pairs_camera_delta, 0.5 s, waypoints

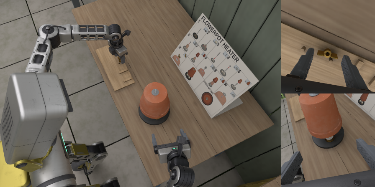R 108 164 898, -12 -47 87, 99 -16 5, 104. L -116 -198 1259, 3 44 90, 60 71 -37, 53. Base. Camera 1079, -3 -44 -90

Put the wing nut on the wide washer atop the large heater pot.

R: position x=+0 y=+0 z=+0 | L: position x=+0 y=+5 z=+12 rotation rx=+0.0 ry=+0.2 rz=+0.5 | base forward=+0 left=+0 turn_left=+0.0
